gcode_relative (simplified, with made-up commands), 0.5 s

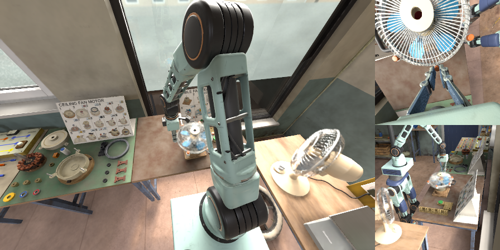R 439 119 175, 0 0 -100, -100 -1 0, 14. Base. Camera -7 120 789, 65 -12 -75, -18 -98 0

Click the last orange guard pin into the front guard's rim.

G91 G1 X-0.4 Y0.2 Z8.7 A0.0 B0.0 C0.0 S24.9
